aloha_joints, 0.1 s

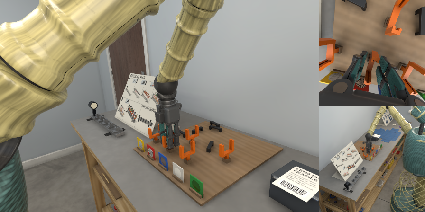R joints 138 38 21 123 -69 -46 79, 610 -271 918, -1 0 -100, -44 -90 0, 36. Torso joints 638. Base. Camera -7 -617 1284, 81 50 -30, 50 -86 -8
[2.412, 0.667, 0.374, 2.139, -1.206, -0.805, 1.375, 0.32, 0.638, 0.000, 0.000, 0.000]

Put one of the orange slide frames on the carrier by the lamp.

[2.411, 0.667, 0.374, 2.139, -1.206, -0.805, 1.374, 0.00, 0.638, 0.000, 0.000, 0.000]
